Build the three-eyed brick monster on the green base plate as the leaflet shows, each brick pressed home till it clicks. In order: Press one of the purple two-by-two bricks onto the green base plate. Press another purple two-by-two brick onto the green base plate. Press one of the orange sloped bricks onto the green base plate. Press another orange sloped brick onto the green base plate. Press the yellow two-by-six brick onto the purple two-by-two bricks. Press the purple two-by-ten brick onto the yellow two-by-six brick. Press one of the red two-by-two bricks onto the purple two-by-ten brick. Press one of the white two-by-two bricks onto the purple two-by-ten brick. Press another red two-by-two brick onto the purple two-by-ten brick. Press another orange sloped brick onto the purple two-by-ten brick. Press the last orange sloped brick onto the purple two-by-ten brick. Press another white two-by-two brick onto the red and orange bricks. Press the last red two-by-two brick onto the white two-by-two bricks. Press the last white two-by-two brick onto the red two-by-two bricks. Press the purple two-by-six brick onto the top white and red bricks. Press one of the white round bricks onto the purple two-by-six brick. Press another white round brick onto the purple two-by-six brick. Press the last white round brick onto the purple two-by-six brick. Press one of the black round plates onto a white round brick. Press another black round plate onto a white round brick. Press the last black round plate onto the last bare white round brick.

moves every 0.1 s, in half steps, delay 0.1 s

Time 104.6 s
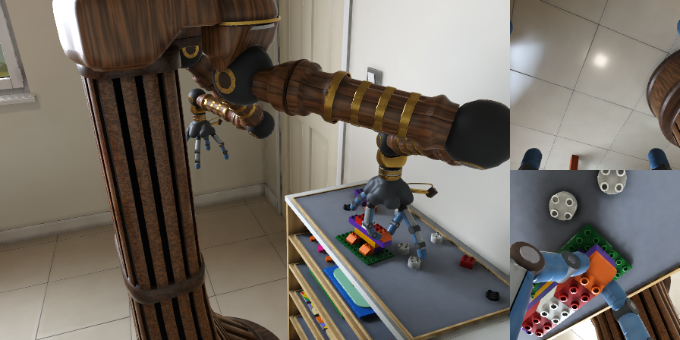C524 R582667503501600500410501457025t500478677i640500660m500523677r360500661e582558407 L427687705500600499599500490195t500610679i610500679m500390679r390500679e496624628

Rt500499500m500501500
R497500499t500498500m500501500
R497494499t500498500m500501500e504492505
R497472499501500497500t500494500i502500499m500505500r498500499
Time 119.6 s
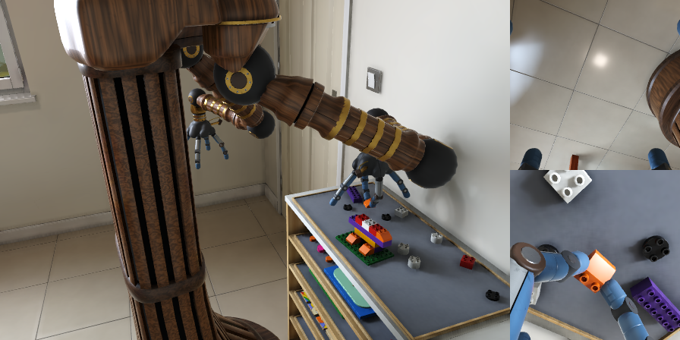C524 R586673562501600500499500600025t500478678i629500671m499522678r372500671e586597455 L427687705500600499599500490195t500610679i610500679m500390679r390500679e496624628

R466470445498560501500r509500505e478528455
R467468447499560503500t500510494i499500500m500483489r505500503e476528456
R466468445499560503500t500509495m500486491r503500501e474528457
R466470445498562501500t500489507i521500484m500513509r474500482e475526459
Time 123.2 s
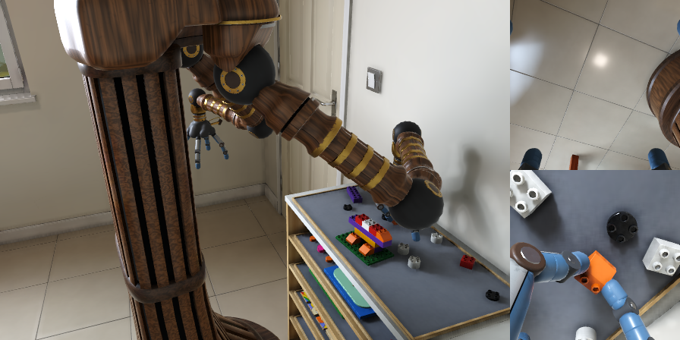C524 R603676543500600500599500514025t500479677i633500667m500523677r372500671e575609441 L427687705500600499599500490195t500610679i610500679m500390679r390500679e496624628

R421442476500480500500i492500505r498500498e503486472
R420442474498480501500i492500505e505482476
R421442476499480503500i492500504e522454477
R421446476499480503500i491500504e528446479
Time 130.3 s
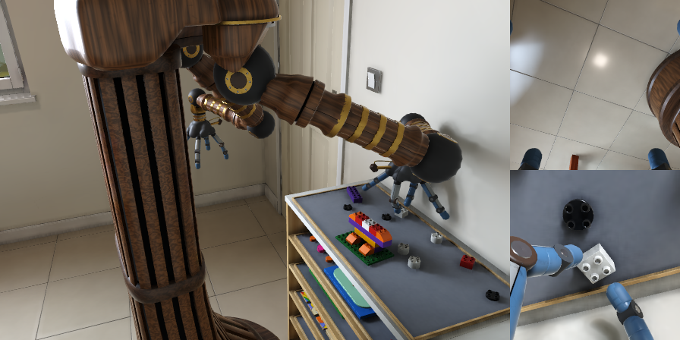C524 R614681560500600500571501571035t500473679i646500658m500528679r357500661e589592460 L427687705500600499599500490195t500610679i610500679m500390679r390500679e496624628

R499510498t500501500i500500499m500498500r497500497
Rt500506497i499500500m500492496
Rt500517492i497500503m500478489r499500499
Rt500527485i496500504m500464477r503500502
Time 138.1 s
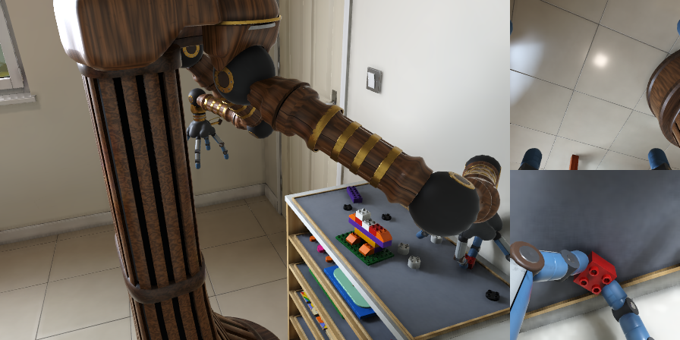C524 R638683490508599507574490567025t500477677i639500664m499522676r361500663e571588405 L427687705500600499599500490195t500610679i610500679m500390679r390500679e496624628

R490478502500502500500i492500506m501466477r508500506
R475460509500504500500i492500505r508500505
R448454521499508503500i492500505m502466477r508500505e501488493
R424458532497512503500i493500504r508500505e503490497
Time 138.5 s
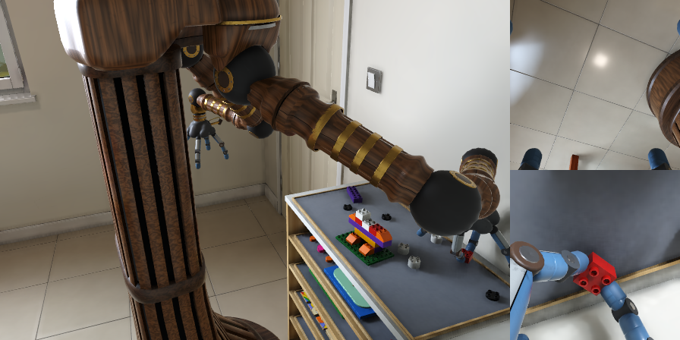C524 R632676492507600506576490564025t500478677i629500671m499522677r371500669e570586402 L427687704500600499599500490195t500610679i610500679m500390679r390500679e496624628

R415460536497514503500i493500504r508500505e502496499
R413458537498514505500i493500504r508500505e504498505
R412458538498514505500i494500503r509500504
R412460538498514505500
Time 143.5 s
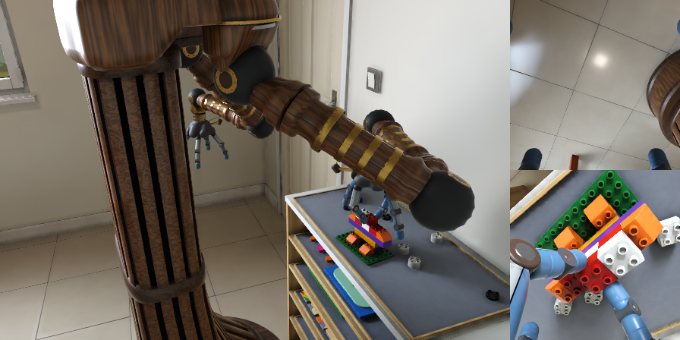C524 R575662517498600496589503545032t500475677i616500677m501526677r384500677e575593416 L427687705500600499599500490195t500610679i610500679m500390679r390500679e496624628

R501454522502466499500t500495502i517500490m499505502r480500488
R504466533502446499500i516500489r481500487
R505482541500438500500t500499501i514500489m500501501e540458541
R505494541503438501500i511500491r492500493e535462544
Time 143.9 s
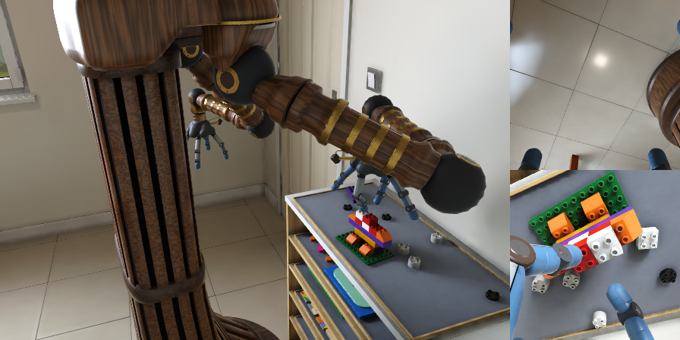C524 R576653524500600497566502575044t500468679i639500663m500532679r359500661e583584423 L427687705500600499599500490195t500610679i610500679m500390679r390500679e496624628

R505498540503438501500i507500494r496500496
R505500540503438501500
R505502540503438501500r498500499
R503510540503438501500
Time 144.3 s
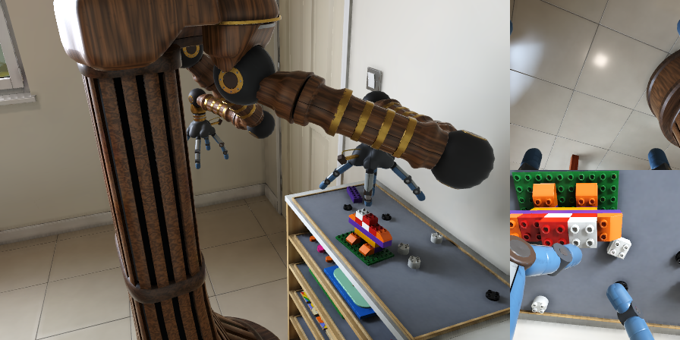C524 R578653533500600498529502596044t500468679i645500658m500532679r355500658e588579429 L427687705500600499599500490195t500610679i610500679m500390679r390500679e496624628

R503536536503444501500e514494535
R504564529503452501500e506510532
R504580523503464501500e499524527
R500582515502474499500e495532522
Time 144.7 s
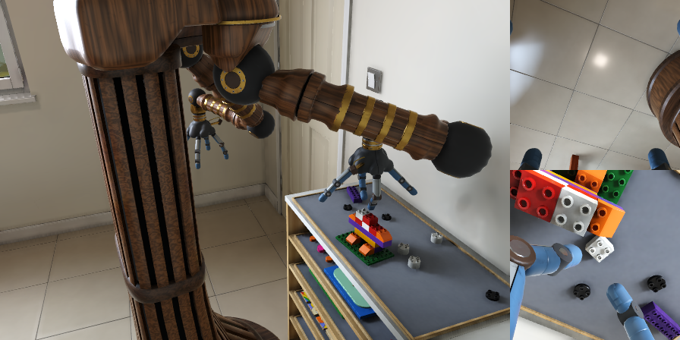C524 R579663541500600499488501599044t500468679i645500658m500532679r354500658e591578438 L427687705500600499599500490195t500610679i610500679m500390679r390500679e496624628

R499566507502484499500e493528514
R499546503504492498500e493522510
R500524500502496499500
hold
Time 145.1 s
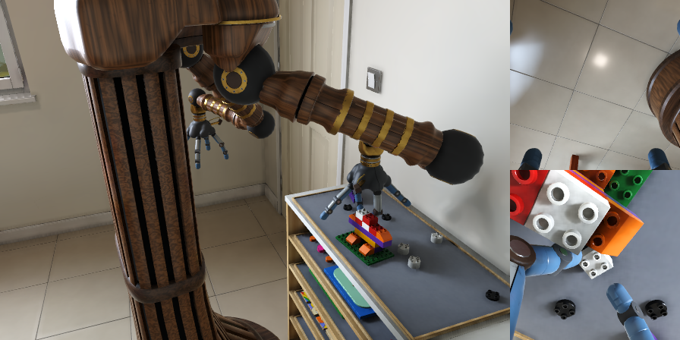C524 R579677543500600499477500597044t500468679i645500658m500532679r354500658e590583442 L427687705500600499599500490195t500610679i610500679m500390679r390500679e496624628

hold
hold
R499522498502502499500t500506500m500495500
R499540498t500511500m500489500
R499530498t500504498i500500501m500495498
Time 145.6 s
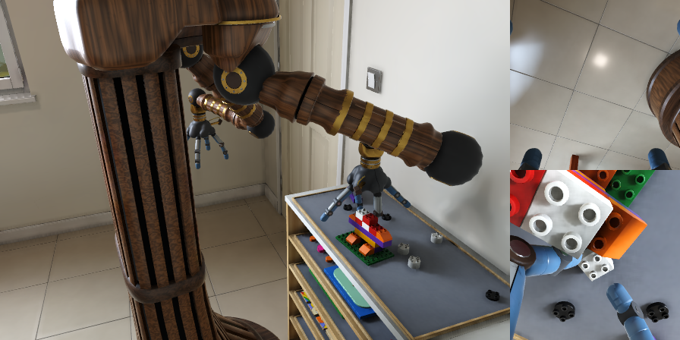C524 R579679543500600500477500597043t500469679i645500658m500531679r354500658e590585442 L427687705500600499599500490195t500610679i610500679m500390679r390500679e496624628

R499510498t500512494i496500504m500481491r503500503
Rt500506497i499500501m500492496r501500500
Rt500516493i495500504m500480490r503500503
R499496498t500525486i493500506m500467480r506500505
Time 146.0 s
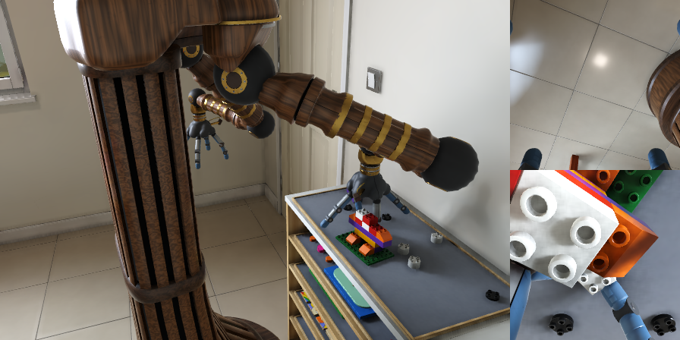C524 R579683543500600500478500597027t500476677i644500660m500523677r356500660e589587442 L427687705500600499599500490195t500610679i610500679m500390679r390500679e496624628

R499492498500502500500t500527483i492500506m499463475r508500506
R499472494500504500500t500526484i492500506r508500506
R500446489500506500500i492500506r508500506
R499420483500514500500i492500505r508500505e510464482
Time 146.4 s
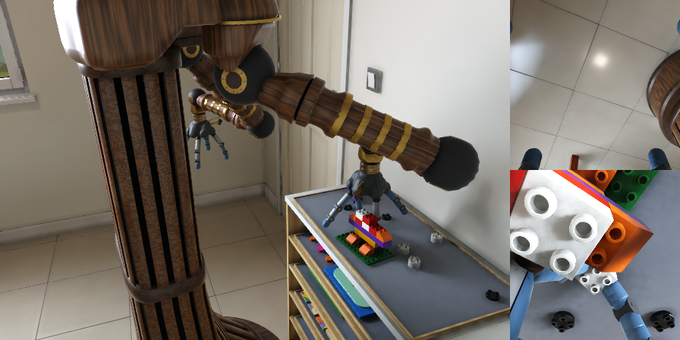C524 R579680543500600500479500598025t500479677i635500666m501523677r364500665e589586441 L427687705500600499599500490195t500610679i610500679m500390679r390500679e496624628

R498402477500524500500i492500505r508500505e508460474
R499398468500534500500i493500504r508500505e503464463
R497406460498544501500i492500504r508500505e498472461
R499438448499554503500i493500504r509500505e487488451
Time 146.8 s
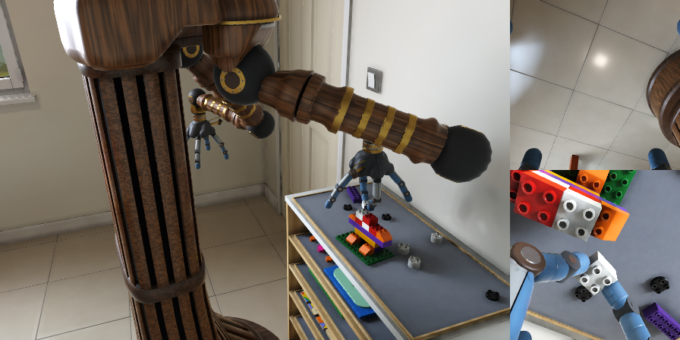C524 R579658537501600501501499600025t500479677i626500672m501523677r373500672e590576432 L427687705500600499599500490195t500610679i610500679m500390679r390500679e496624628

R500474441501562502500i494500503r506500503
R498494437500566500500i495500502r504500502
R498498437498566501500r503500501
R500500436498566501500i497500501r503500501
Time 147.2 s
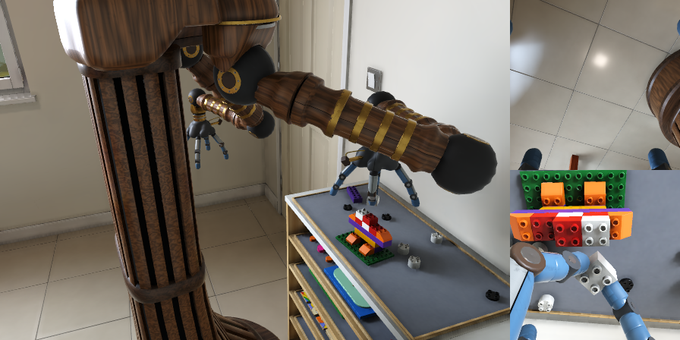C524 R579652524501600501547499588025t500479677i618500676m501523677r381500676e582581418 L427687705500600499599500490195t500610679i610500679m500390679r390500679e496624628

R499502439498564501500
R498510442500560500500e457524449
R498520451500552500500
R499532470498530501500
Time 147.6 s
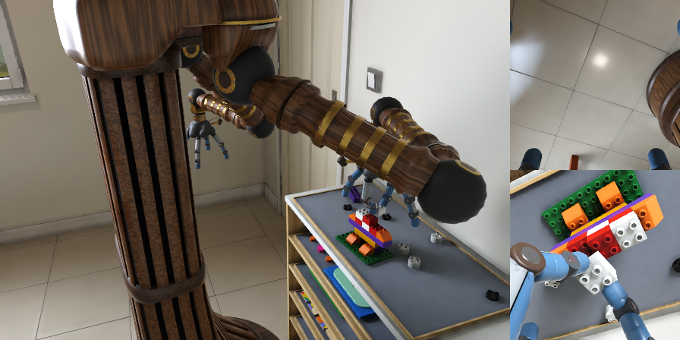C524 R579653513500600501580499560025t500479677i616500677m501523677r384500677e575585408 L427687705500600499599500490195t500610679i610500679m500390679r390500679e496624628

R498536490498510501500
R499524498
hold
hold
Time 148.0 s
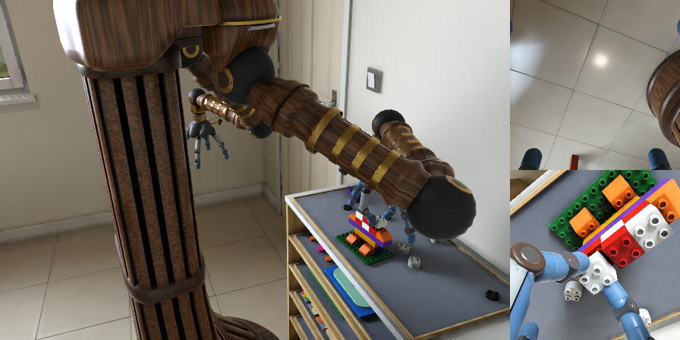C524 R579660509500600500588500548025t500479677i616500677m501523677r384500677e570590405 L427687705500600499599500490195t500610679i610500679m500390679r390500679e496624628

R497498499
hold
R496502502500496500500
R494506507501496502500
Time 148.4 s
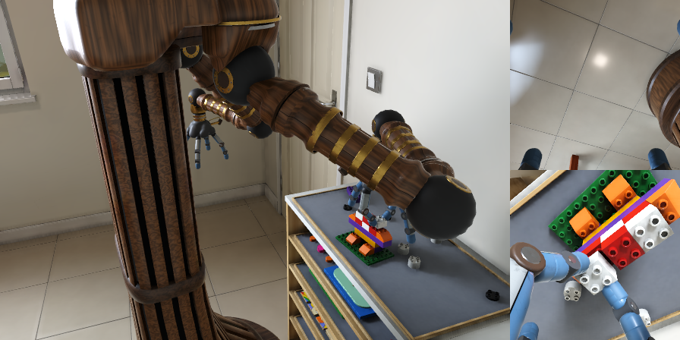C524 R579659509500600500587500549025t500479677i616500677m501523677r384500677e570590406 L427687705500600499599500490195t500610679i610500679m500390679r390500679e496624628

R495506504501498502500
hold
R497502499
hold
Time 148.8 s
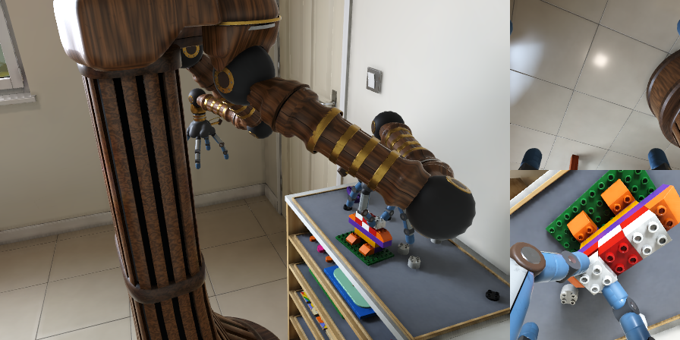C524 R579661510499600500586501550025t500479677i616500677m501523677r384500677e570591406 L427687705500600499599500490195t500610679i610500679m500390679r390500679e496624628

R499502498
R499504498
R497508499
R497510499
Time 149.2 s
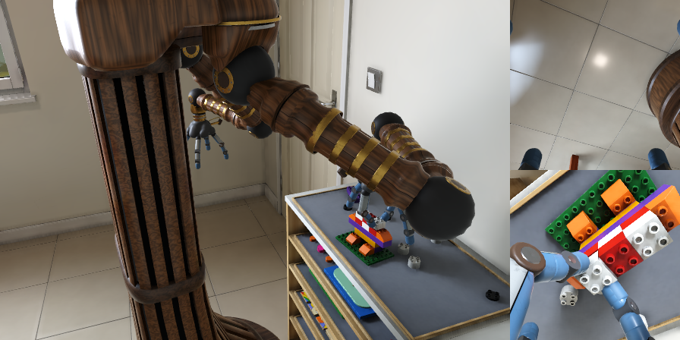C524 R578661510499600500586501550025t500479677i616500677m501523677r384500677e570591406 L427687705500600499599500490195t500610679i610500679m500390679r390500679e496624628

R499514498
R499518498m497463475r501500500
hold
Rm499463475
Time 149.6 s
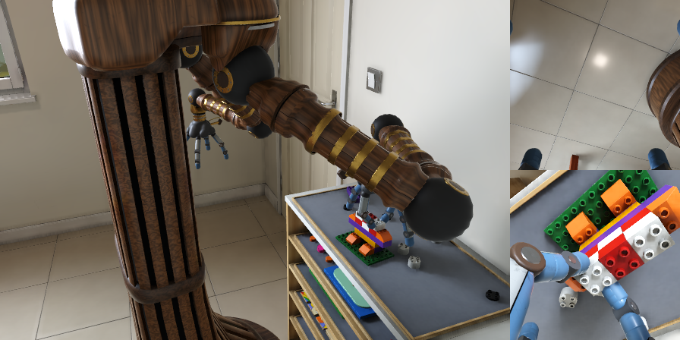C524 R578663510499600500586501550025t500479677i616500677m501523677r384500677e570591406 L427687705500600499599500490195t500610679i610500679m500390679r390500679e496624628

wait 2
R499506498t500513493m500480489
R499502498t500501500m500499500
R497500499t500499500m500501500
Rt500499500m500501500
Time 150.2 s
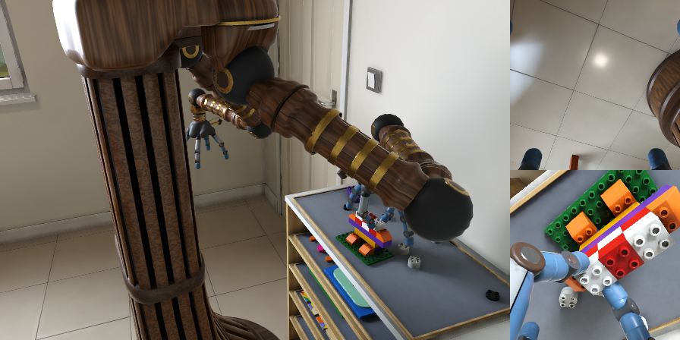C524 R579662510499600500586501550027t500478678i616500677m501524678r385500677e570591406 L427687705500600499599500490195t500610679i610500679m500390679r390500679e496624628

Rt500498499m500501499
R499494498t500497499i502500499m500502499r498500499
R498472505t500493500i513500493m500506500r487500493
R500454520500504500500t500493501i517500491m500507501r483500491e524482520
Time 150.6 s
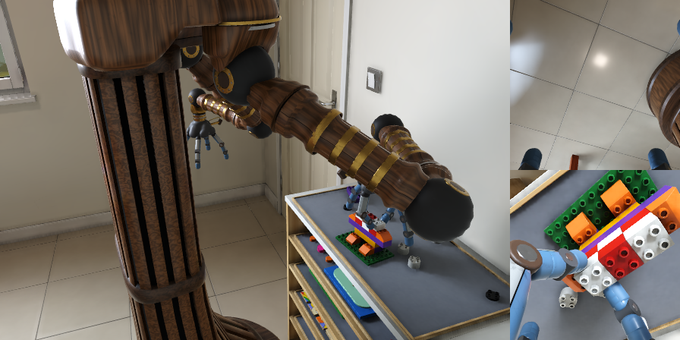C524 R578662510499600500586501550031t500475677i616500677m501526677r385500677e570591406 L427687705500600499599500490195t500610679i610500679m500390679r390500679e496624628

R500456553500508500500i517500490m500505502r478500487
R502468587500512500500t500498501i515500490r483500489
R503486604499516498500t500499501i513500490r487500490
R502502607499516498500i510500492r492500494e541518611
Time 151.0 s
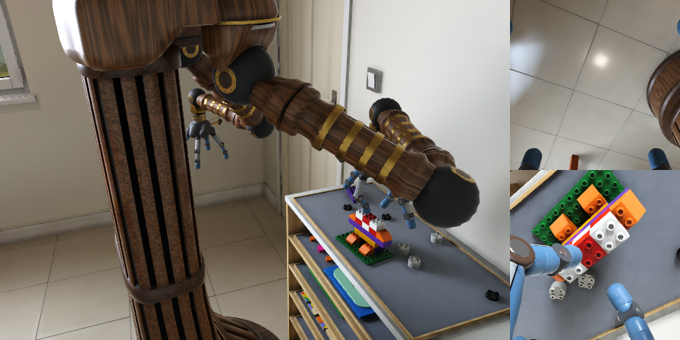C524 R579653524499600500590501544045t500468678i637500664m501533679r361500663e580592424 L427687705500600500599500490195t500610679i610500679m500390679r390500679e496624628

R501518605502516499500i506500495e530518605
R501530600502516499500e519522601
R501536600502516499500e512524600
R501538600503516497500e508522600
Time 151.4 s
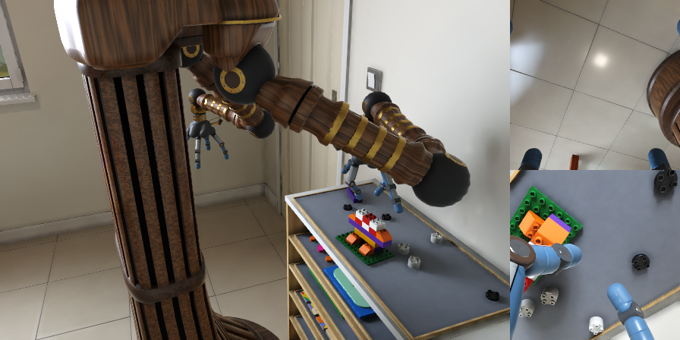C524 R580657545499600499594502533045t500468679i645500658m501532679r354500658e585595442 L427687705500600499599500490195t500610679i610500679m500390679r390500679e496624628

R503538599503516497500e502520598
R505536599504514498500r500500499e498516597
R503536599504514498500e493514597
R503536599503516497500r499500499e489510597
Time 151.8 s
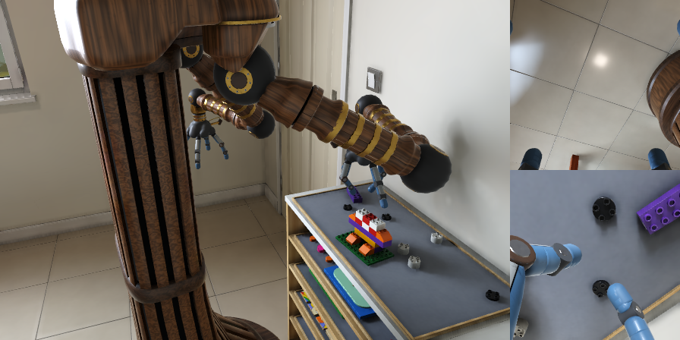C524 R580665568499600499598501522045t500468679i646500658m501532679r355500658e586599464 L427687705500600499599500490195t500610679i610500679m500390679r390500679e496624628

R503536595503516497500e487506593
R504532586503514497500
R504530562504510498500
R502524539504506498500
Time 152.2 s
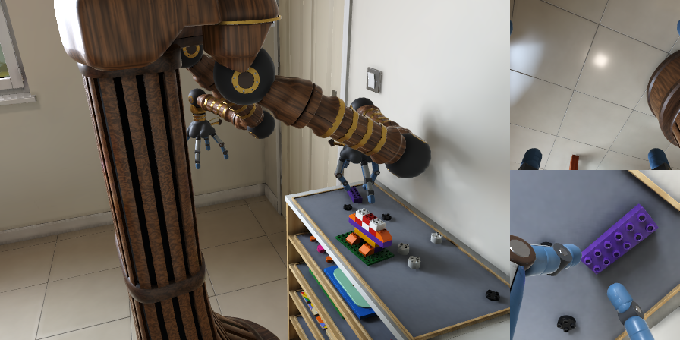C524 R581674591499600498600501509045t500468679i646500658m501532679r354500657e582600489 L427687705500600499599500490195t500610679i610500679m500390679r390500679e496624628

R503514516
hold
hold
hold
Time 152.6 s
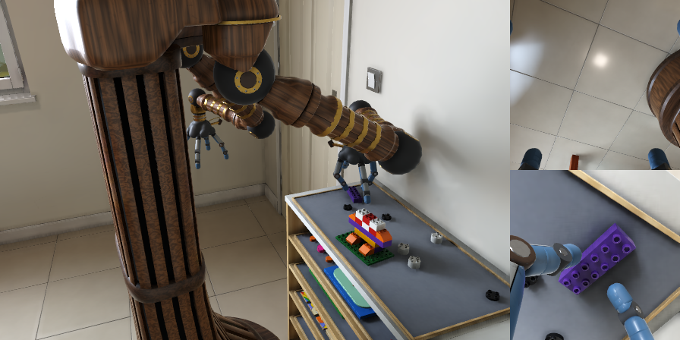C524 R581677595500600499600500507045t500468679i646500658m501532679r354500657e581601491 L427687705500600499599500490195t500610679i610500679m500390679r390500679e496624628

R499520498t500503500m499497500
R499538498t500509500m499491500
R498530496t500503499m500496498
R498510496t500511495i496500504m500483492r505500504
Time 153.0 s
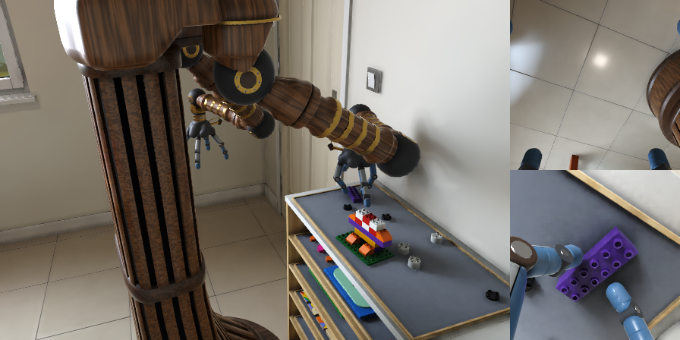C524 R581682595500600500600500507035t500473679i646500658m500528679r354500657e579603491 L427687705500600499599500490195t500610679i610500679m500390679r390500679e496624628

Rt500503500i501500500m500496500r501500500
Rt500500501m500503502r499500500
Rt500507496i499500500m500491495r501500501
R500494496t500517489i495500504m500474483r504500504e505490502
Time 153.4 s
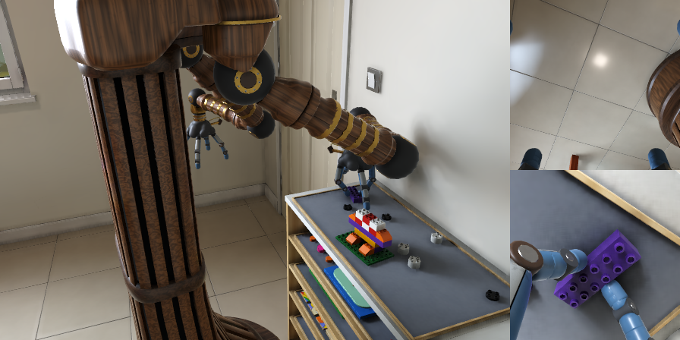C524 R581683595500600500600500507030t500475679i645500658m500524678r356500659e579604491 L427687705500600499599500490195t500610679i610500679m500390679r390500679e496624628

R499478487500498500500t500524484i492500507m500465475r508500506
R497460473500496500500i493500505m500467478r508500506
R495454445500492500500i494500504m500467478r508500506
R492454418500490500500i495500504r508500505e517494425
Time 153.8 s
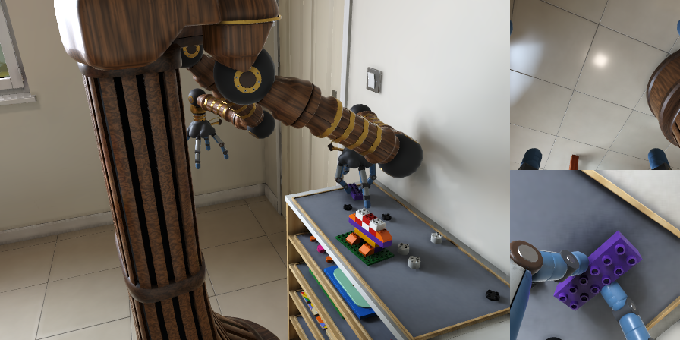C524 R581677591500600500600500509025t500478676i634500667m500522676r363500664e582602484 L427687705500600499599500490195t500610679i610500679m500390679r390500679e496624628

R492456405500488500500i492500505r508500505e516492414
R492456405498488501500i492500505r508500505e512490415
R492456405499488503500i495500503r508500505e510488419
R490456406499488503500i496500502r508500505e507486418
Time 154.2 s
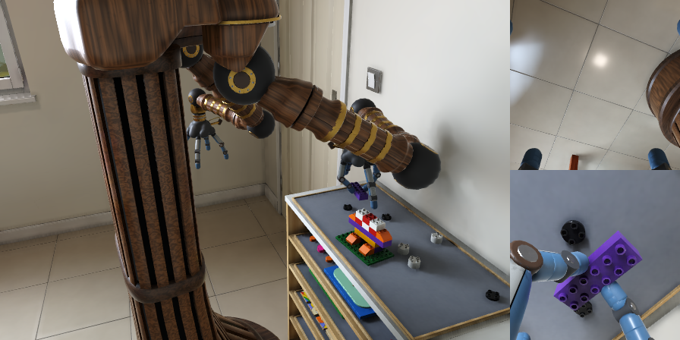C524 R580668573501600501599499517025t500478676i627500672m500522676r371500670e584600469 L427687705500600499599500490195t500610679i610500679m500390679r390500679e496624628

R492456405496488502500i496500502r509500504e503484420
R492458405496486502500r508500504e500480421
R492458405496488502500i496500502r506500503e496478418
R490458404498488501500e493478416
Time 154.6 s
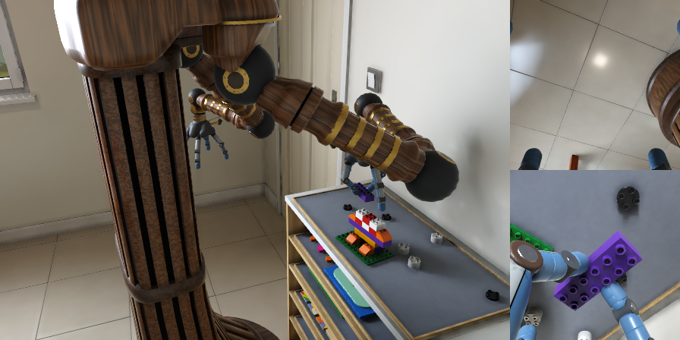C524 R578659553501600501596499527025t500478676i622500674m500522676r382500675e585597449 L427687705500600499599500490195t500610679i610500679m500390679r390500679e496624628

R491468401498488501500e487478412
R492480398496488502500i497500501
R493490402496486502500
R493500411498488501500
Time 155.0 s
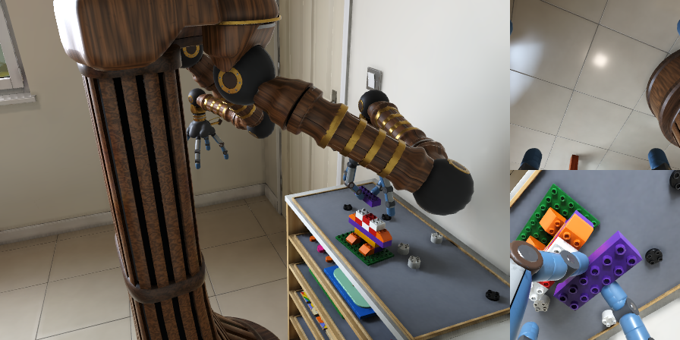C524 R576652529501600501593499537025t500478676i618500676m500522676r384500677e579592422 L427687705500600499599500490195t500610679i610500679m500390679r390500679e496624628

R494512437499492503500i498500501
R497518464
R498514486498498501500
hold
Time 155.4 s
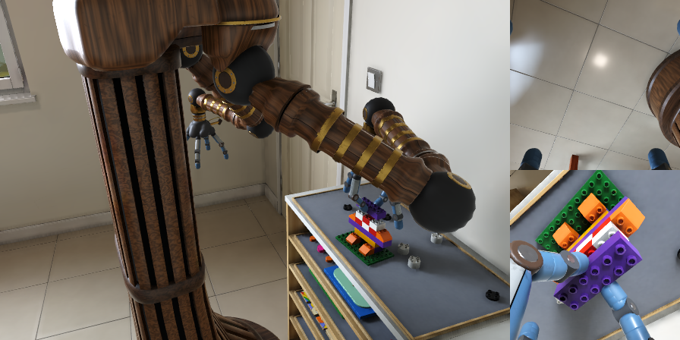C524 R575654517500600501591499542025t500478676i616500677m500522676r384500677e574592413 L427687705500600499599500490195t500610679i610500679m500390679r390500679e496624628

hold
R499498498
R498500496498500501500
R499504498
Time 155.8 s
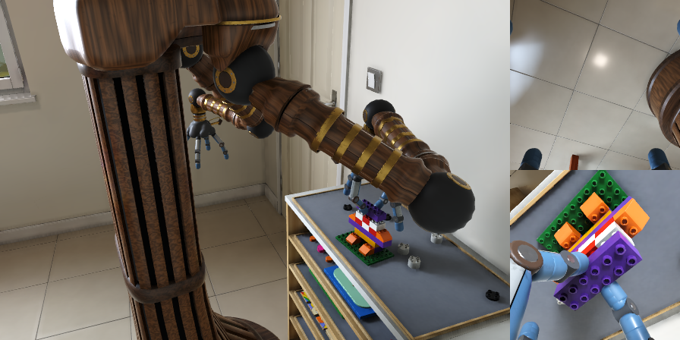C524 R575655518500600500591500542025t500478676i616500677m500522676r384500677e574592413 L427687705500600499599500490195t500610679i610500679m500390679r390500679e496624628

R498508501499500503500
R497506499
R499504498
R499504498
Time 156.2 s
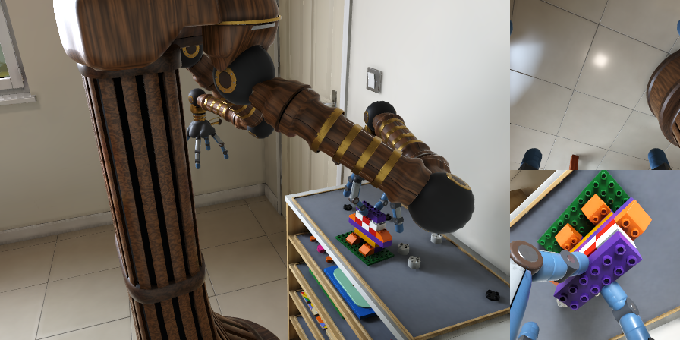C524 R575656517499600499591502543025t500478676i616500677m500522676r384500677e574593414 L427687705500600499599500490195t500610679i610500679m500390679r390500679e496624628

R497506499
R497506499
R499508498
hold
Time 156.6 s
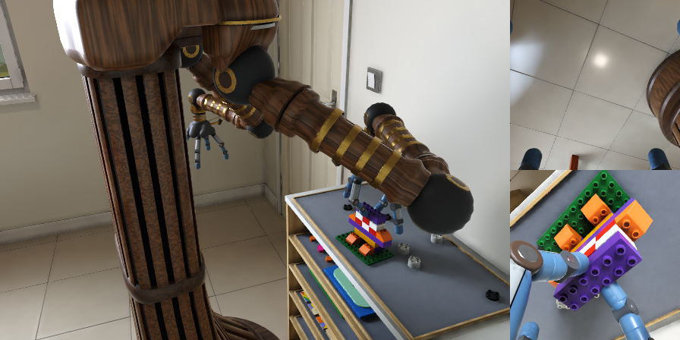C524 R575657518499600499591501543025t500478676i616500677m500522676r384500677e574593414 L427687705500600499599500490195t500610679i610500679m500390679r390500679e496624628

hold
R499504498t500517491m500474485
R499500498t500506497m500491496e504494500
Rt500499500m500501500
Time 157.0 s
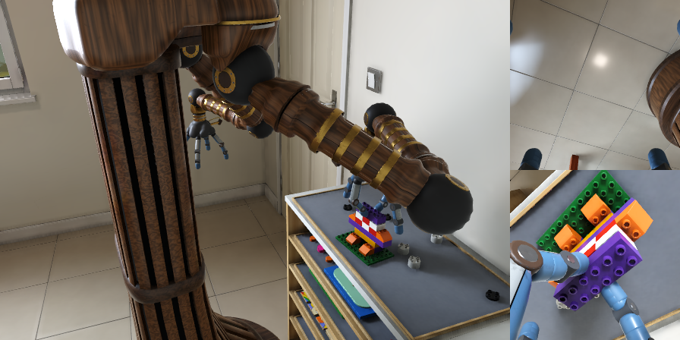C524 R575657518499600499591501542025t500478676i616500677m500523676r384500677e574593414 L427687705500600499599500490195t500610679i610500679m500390679r390500679e496624628

R499500498
Rt500499500m500502500
R498496496t500498500m500502500
R497484497t500498499
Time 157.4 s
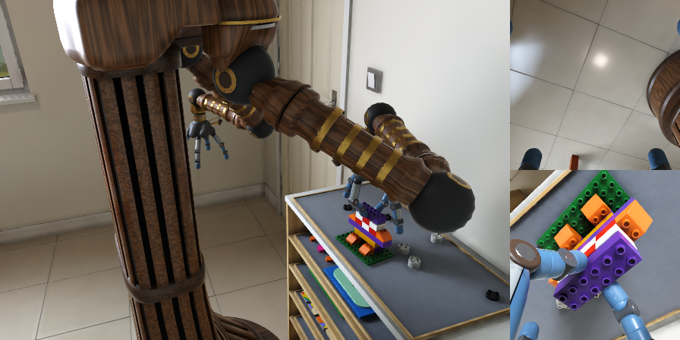C524 R575657517499600499590501543030t500476677i616500677m500525676r384500677e574592414 L427687705500600499599500490195t500610679i610500679m500390679r390500679e496624628

R497472499
R499472498501500497500
R499476498t500497502i515500492m500503501r485500492
R499486498t500496503i520500488m500504502r483500491
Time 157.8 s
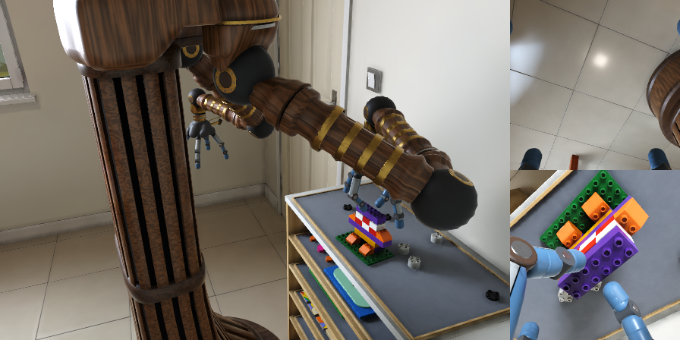C524 R575652517500600500591500542033t500474676i616500677m500526676r384500677e575591414 L427687705500600499599500490195t500610679i610500679m500390679r390500679e496624628

Rt500495503i521500487m500505502r483500490
Ri516500489r484500489
Ri512500491r486500489
Rt500503500i508500493m500498501r489500491
